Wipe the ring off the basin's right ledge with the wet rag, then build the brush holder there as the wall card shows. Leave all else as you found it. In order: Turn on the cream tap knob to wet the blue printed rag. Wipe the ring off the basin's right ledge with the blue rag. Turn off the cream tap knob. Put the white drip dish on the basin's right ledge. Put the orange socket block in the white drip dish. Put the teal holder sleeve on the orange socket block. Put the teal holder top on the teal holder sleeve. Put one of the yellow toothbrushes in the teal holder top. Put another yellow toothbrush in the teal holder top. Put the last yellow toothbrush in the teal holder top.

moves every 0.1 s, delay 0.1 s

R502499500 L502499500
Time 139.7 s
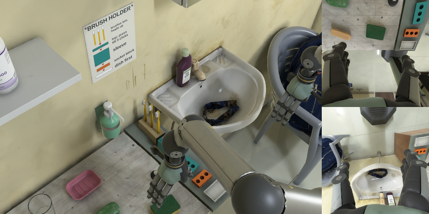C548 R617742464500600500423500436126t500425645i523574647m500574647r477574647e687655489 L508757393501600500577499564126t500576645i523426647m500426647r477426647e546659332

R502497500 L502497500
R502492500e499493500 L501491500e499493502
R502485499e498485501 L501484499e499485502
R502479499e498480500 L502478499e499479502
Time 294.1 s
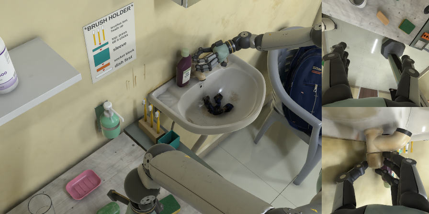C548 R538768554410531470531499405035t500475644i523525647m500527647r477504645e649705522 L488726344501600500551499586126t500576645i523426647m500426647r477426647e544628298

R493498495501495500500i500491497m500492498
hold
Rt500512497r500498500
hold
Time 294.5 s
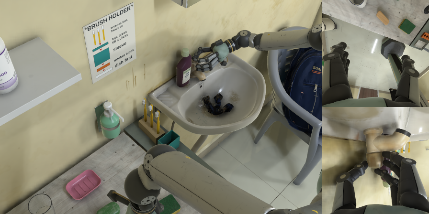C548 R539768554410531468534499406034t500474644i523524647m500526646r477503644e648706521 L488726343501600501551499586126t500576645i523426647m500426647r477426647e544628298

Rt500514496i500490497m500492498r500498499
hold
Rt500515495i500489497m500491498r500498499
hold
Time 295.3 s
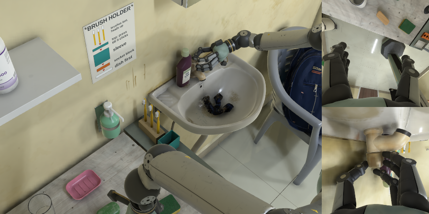C548 R539768554410531468534500406033t500475644i523524647m500526647r477499643e648706521 L488726343501600501551499586126t500576645i523426647m500426647r477426647e544628298

Rt500520493i500486496m500488497r500498500
hold
Rt500521492m500487497r500498499
hold
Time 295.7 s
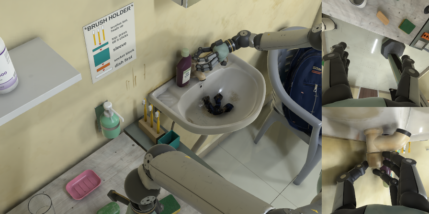C548 R539768554410531468534500406033t500476644i523524647m500526647r477498643e648706521 L488726343501600501551499586126t500576645i523426647m500426647r477426647e544628298

Rt500523491i500484496r500498499
Ri500484495m500486496
Rt500524490m500485496
R493499494
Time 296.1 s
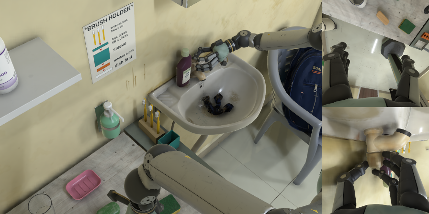C548 R539768554410531468534500406032t500476644i523524647m500526647r477496642e648706521 L488726343501600501551499586126t500576645i523426647m500426647r477426647e544628298

hold
hold
hold
hold
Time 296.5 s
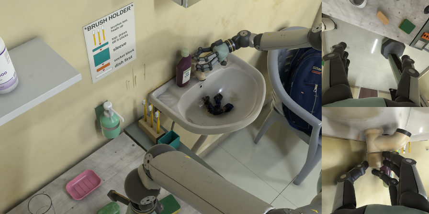C548 R539768554410531468534500406032t500476644i523524647m500526647r477496642e648706521 L488726343501600501551499586126t500576645i523426647m500426647r477426647e544628298

hold
hold
hold
hold
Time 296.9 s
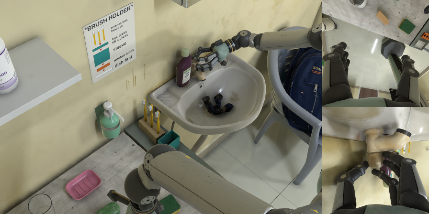C548 R539768554410531468534500406032t500476644i523524647m500526647r477495642e648706521 L488726343501600501551499586126t500576645i523426647m500426647r477426647e544628298

hold
hold
hold
hold
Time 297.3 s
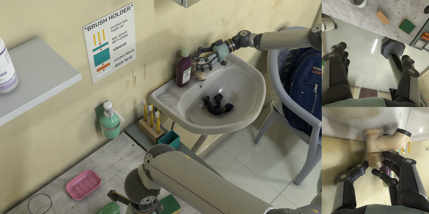C548 R539768554410531468534500406032t500476644i523524647m500526647r477495642e648706521 L488726343501600501551499586126t500576645i523426647m500426647r477426647e544628298

hold
hold
hold
hold
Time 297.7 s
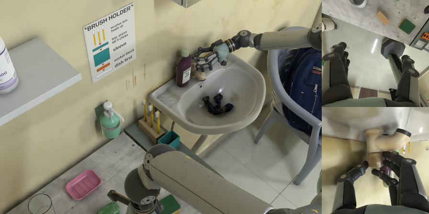C548 R539768554410531468534500406032t500476644i523524647m500526647r477495642e648706521 L488726343501600501551499586126t500576645i523426647m500426647r477426647e544628298

hold
hold
hold
hold
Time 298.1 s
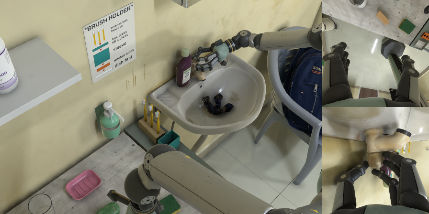C548 R539768554410531468534500406032t500476644i523524647m500526647r477495642e648706521 L488726343501600501551499586126t500576645i523426647m500426647r477426647e544628298

hold
hold
hold
hold
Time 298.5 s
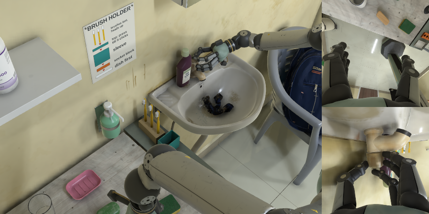C548 R539768554410531468534500406032t500476644i523524647m500526647r477495642e648706521 L488726343501600501551499586126t500576645i523426647m500426647r477426647e544628298

hold
hold
hold
hold
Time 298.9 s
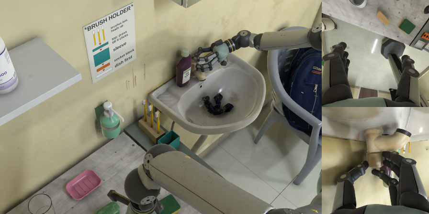C548 R539768554410531468534500406032t500476644i523524647m500526647r477495642e648706521 L488726343501600501551499586126t500576645i523426647m500426647r477426647e544628298

hold
hold
R499499499500500500500
hold
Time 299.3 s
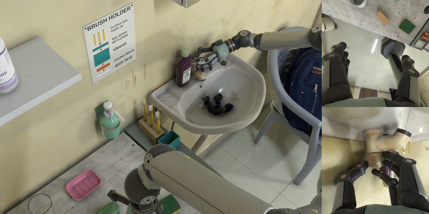C548 R539768554410531468534500406032t500476644i523524647m500526647r477495642e648706521 L488726343501600501551499586126t500576645i523426647m500426647r477426647e544628298

hold
hold
R501499499500500500500
hold
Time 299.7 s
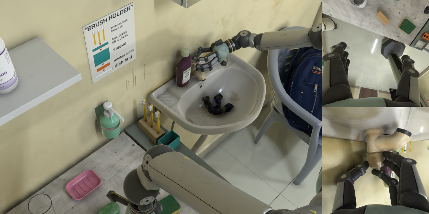C548 R539768555410531469532499405032t500477644i523525647m500527647r477495642e649705522 L488726343501600501551499586126t500576645i523426647m500426647r477426647e544628298

hold
hold
hold
Rt500512496i500491498m500491498
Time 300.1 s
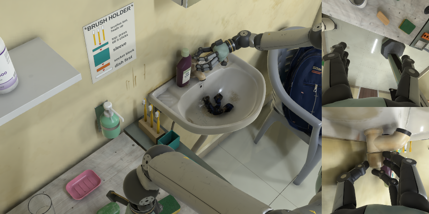C548 R539768555410531469532498405032t500477644i523525647m500527647r477495642e649705522 L488726343501600501551499586126t500576645i523426647m500426647r477426647e544628297

Rt500501500i500499500m500499500
Rt500499500i500501500m500501500r500501500
hold
Rt500500499i500501500m500501500r500502501
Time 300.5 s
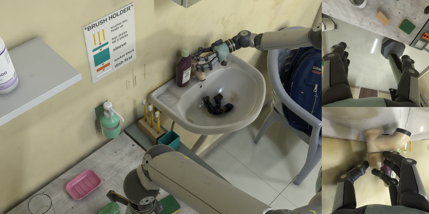C548 R539768555410531469532498405035t500476644i523526647m500528647r477496642e649705522 L488726343501600501551499586126t500576645i523426647m500426647r477426647e544628297

Rt500499500i500502500m500501500r500502501
Rt500496500i500506500m500505500r500506501
Rt500494500m500504499r500513502
Rt500492500i500506499m500502499r500518503
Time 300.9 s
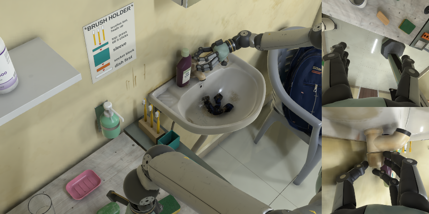C548 R539768555410531469532498405038t500474644i523526647m500530647r477498642e649705522 L488726343501600501551499586126t500576645i523426647m500426647r477426647e544628297

Rt500492501m500499500r500519504
Rt500493501m500498501r500518503
Rt500494500i500506500m500497500r500514501
Rt500495500i500506501m500497500
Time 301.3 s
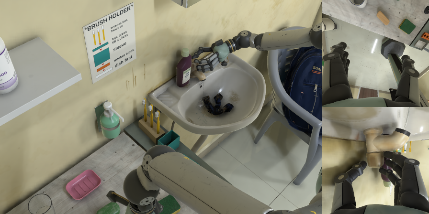C548 R539768554410531469532498405045t500469645i523528646m500531647r477518646e649705522 L488726343501600501551499586126t500576645i523426647m500426647r477426647e544628298

Rm500497500r500505500
Rm500497500
Ri500506502
hold
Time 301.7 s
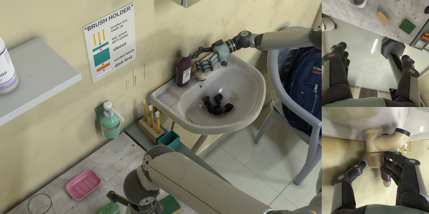C548 R539768554410531470532499405043t500468645i523529646m500528647r477527646e650705522 L488726343501600501551499586126t500576645i523426647m500426647r477426647e544628298

hold
Rt500497500
hold
hold
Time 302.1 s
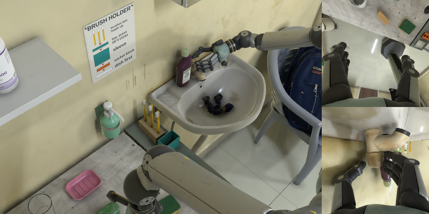C548 R539768554410531470532499405042t500467645i523529646m500527647r477527646e650705522 L488726343501600501551499586126t500576645i523426647m500426647r477426647e544628298

hold
Rt500498500
hold
hold
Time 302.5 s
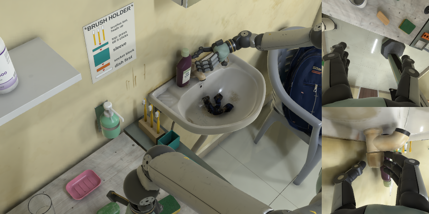C548 R539768554410531470532499405042t500467645i523529646m500527647r477527646e650705522 L488726343501600501551499586126t500576645i523426647m500426647r477426647e544628298

hold
Rt500498500
hold
Rt500499500
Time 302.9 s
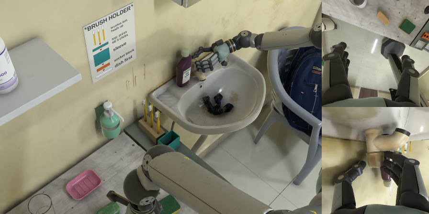C548 R539768554410531470531499405042t500468645i523529646m500527647r477527646e650705522 L488726343501600501551499586126t500576645i523426647m500426647r477426647e544628298

hold
Ri500506501
hold
hold
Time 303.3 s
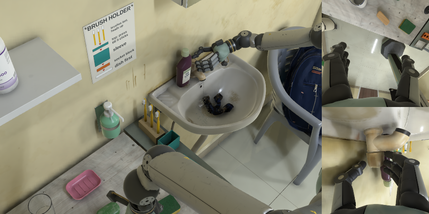C548 R539768555410531470531499405041t500468645i523530647m500527647r477527646e650705522 L488726343501600501551499586126t500576645i523426647m500426647r477426647e544628298

Rt500498499
hold
hold
Rm500499499
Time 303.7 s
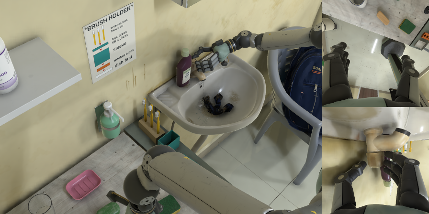C548 R539768554410531470531499405041t500469645i523530647m500527647r477527646e650705522 L488726343501600501551499586126t500576645i523426647m500426647r477426647e544628298

Rt500497500
hold
hold
Ri500505501m500499500
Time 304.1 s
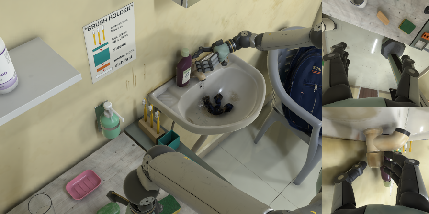C548 R539768554410531470531498405040t500469644i523530647m500527646r477527646e650705522 L488726343501600501551499586126t500576645i523426647m500426647r477426647e544628298

hold
Rt500496501
Rm500499501
hold
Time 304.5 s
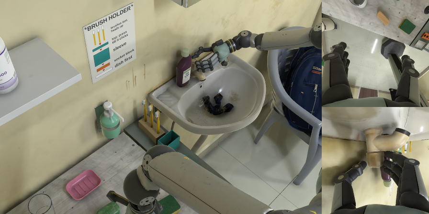C548 R539768554410531470532498405040t500469645i523530647m500527646r477527646e650705522 L488726343501600501551499586126t500576645i523426647m500426647r477426647e544628298

hold
Rm500499500
Rt500498500
hold
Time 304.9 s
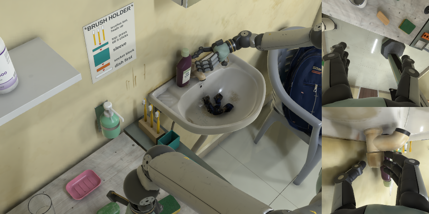C548 R539768554410531470532498405042t500467645i523530647m500527647r477527646e650705522 L488726343501600501551499586126t500576645i523426647m500426647r477426647e544628298

hold
Rt500499499m500499499
hold
hold
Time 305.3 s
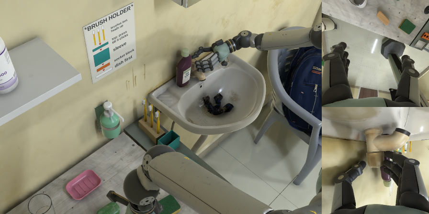C548 R539768554410531470532498405042t500468645i523530647m500527647r477527646e650705522 L488726343501600501551499586126t500576645i523426647m500426647r477426647e544628298

hold
Rt500498500
Ri500504501
hold
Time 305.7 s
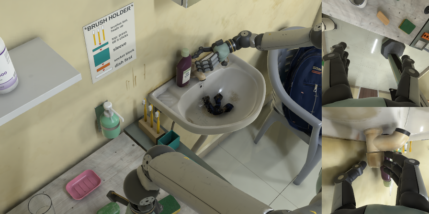C548 R539768554410531470532498405040t500469645i523530647m500527646r477527646e650705522 L488726343501600501551499586126t500576645i523426647m500426647r477426647e544628298

hold
hold
Rt500497501
hold
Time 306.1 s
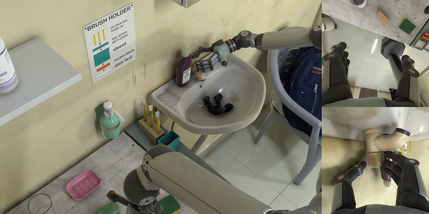C548 R539768554410531470532498405040t500469645i523529647m500527646r477527646e650705522 L488726343501600501551499586126t500576645i523426647m500426647r477426647e544628298

hold
hold
hold
hold
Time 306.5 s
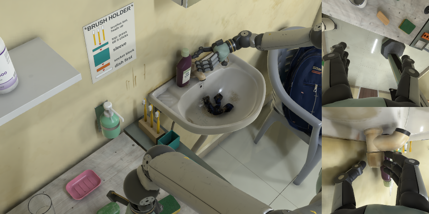C548 R539768555410531470532498405042t500468646i523530647m500527646r477527646e650705522 L488726343501600501551499586126t500576645i523426647m500426647r477426647e544628298

hold
Rt500499499
Rm500498500
Rt500500499
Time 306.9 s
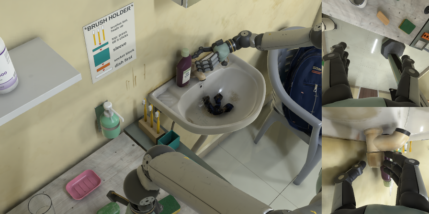C548 R539768555410531470532498405042t500468645i523530647m500527646r477527646e650705522 L488726343501600501551499586126t500576645i523426647m500426647r477426647e544628298

hold
hold
Rt500498500i500503500
hold
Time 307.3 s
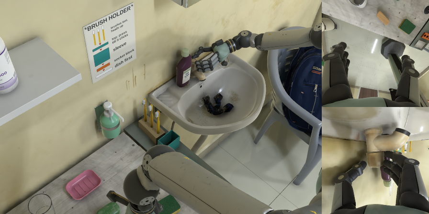C548 R539768554410531470532498405040t500469645i523530647m500527647r477527646e650705522 L488726343501600501551499586126t500576645i523426647m500426647r477426647e544628298

hold
hold
Rt500497500
hold
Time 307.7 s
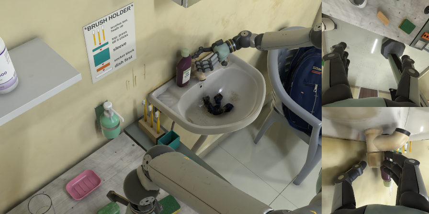C548 R539768554410531470531498405040t500469645i523530647m500527647r477527646e650705522 L488726343501600501551499586126t500576645i523426647m500426647r477426647e544628298

hold
hold
hold
hold
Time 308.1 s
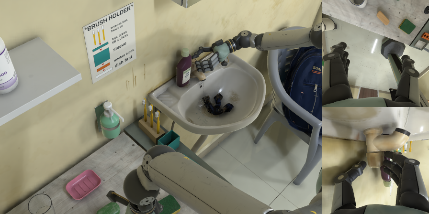C548 R539768554410531470532498405040t500469645i523529646m500527647r477527646e650705522 L488726343501600501551499586126t500576645i523426647m500426647r477426647e544628298

hold
Rt500497501m500499500
hold
hold
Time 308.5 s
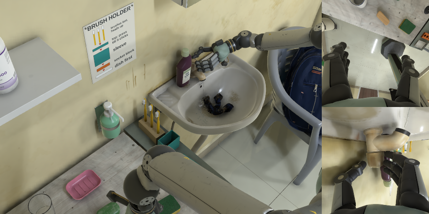C548 R539768554410531470532498405041t500468645i523529646m500527647r477527646e650705522 L488726343501600501551499586126t500576645i523426647m500426647r477426647e544628298

hold
R504498498501501500500t500499500
R509497496501504500500
R518498494500506497500t500501500
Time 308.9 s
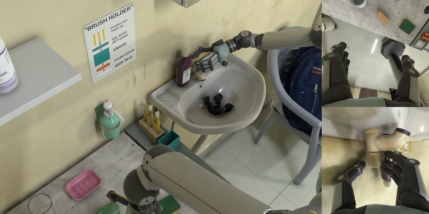C548 R540768554410531471531499405042t500467646i523530647m500527647r477527646e651704522 L488726343501600501551499586126t500576645i523426647m500426647r477426647e544628298

R524500492499508493500t500503500m500501500
R523504488497508488500t500504499i500500501m500501500
R519508484496507485500t500504499i500497500
R514512484496507483500i500495500e513484501
